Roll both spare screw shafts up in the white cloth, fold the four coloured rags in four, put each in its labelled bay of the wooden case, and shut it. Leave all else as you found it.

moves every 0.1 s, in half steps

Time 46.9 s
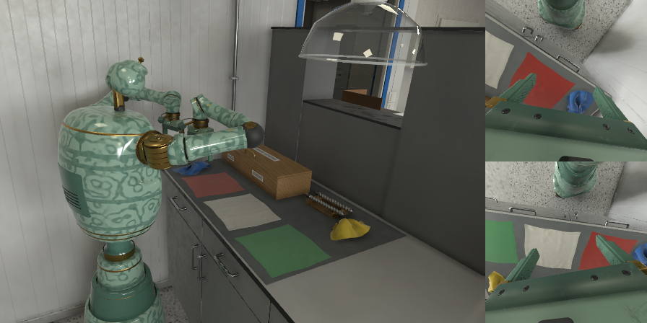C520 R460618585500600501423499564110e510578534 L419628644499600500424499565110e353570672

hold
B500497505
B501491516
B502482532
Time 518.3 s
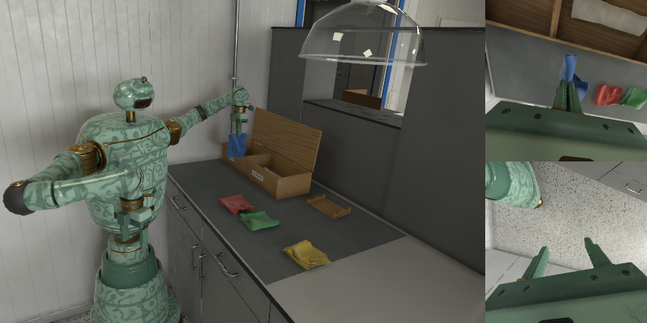C520 R423652471500600500587500451068e353610458 L498622681499600500549500413003e444601714

L513486566e468468506
L515488568e476468502
L517490568e478466500
L517494568e482466498
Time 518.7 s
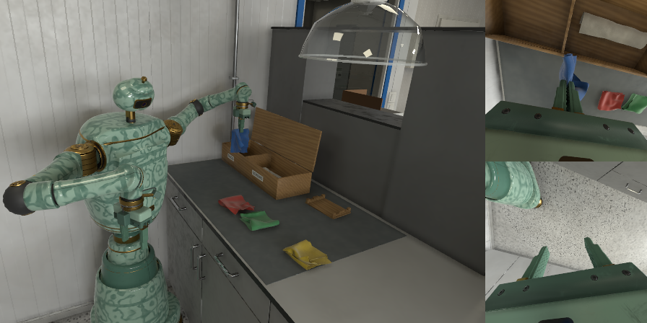C520 R423652471500600500587500451068e353610458 L502620696499600499549500413003e438594715

L519496566e488464494
L521500566
L525504570
L529506576
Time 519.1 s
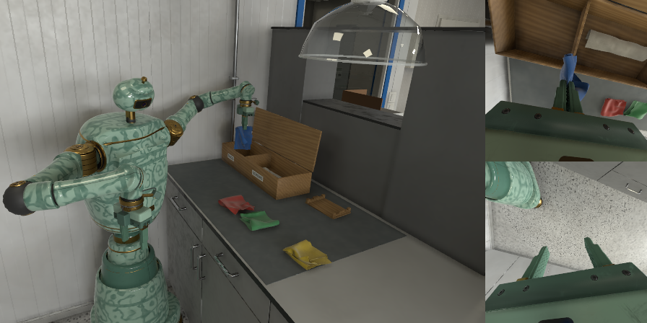C520 R423652470500600500587500451068e353610458 L506620708499600499549500413003e438588714

L531510576
L529514572
L525518558
L522520544
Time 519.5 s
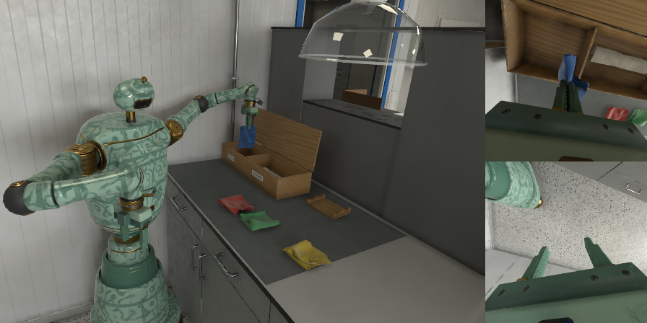C520 R423652471500600500587500451068e353610458 L513623724499600499549499413003e444588711

L516526526e520524500
L510536512502500500500
L508550504
L506562504
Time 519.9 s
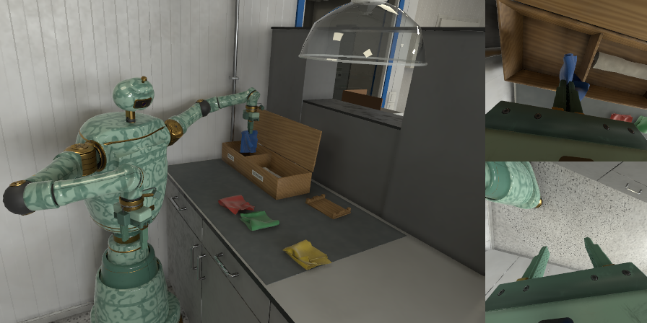C520 R423652471500600500587500451068e353609458 L515632727500600500549500413003e447593712

L504564502
L502558502
L500544500
L498528500
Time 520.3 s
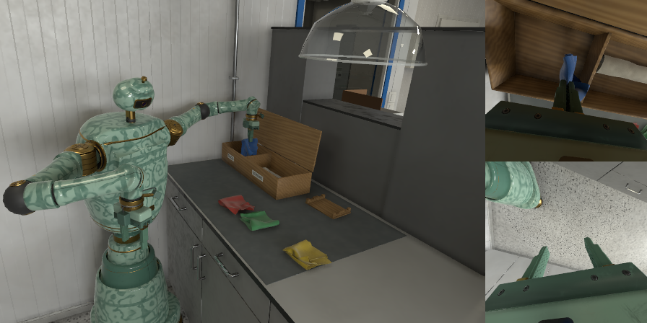C520 R423652471500600500587500451068e353609458 L516644727499600500549500413003e446597713

L498512500
hold
hold
hold
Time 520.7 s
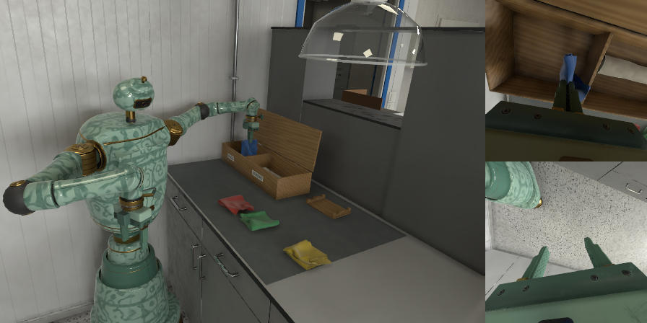C520 R423652471500600500587500451068e353609458 L516645727500600500549500413003e445598713

L500500500
hold
hold
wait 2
L494500508
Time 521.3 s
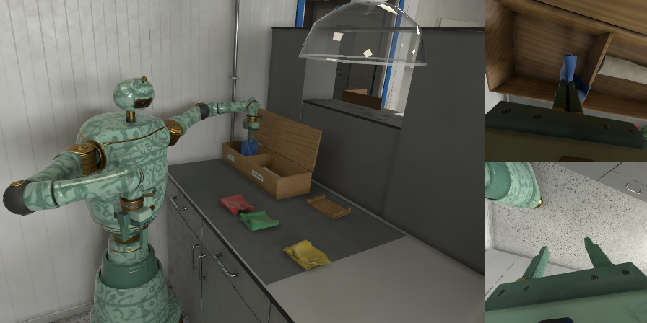C520 R423652471500600500587500451068e353609458 L516645727500600500549500413003e445598713

L490500516
L488504520500500498500
L492508516
L498516504
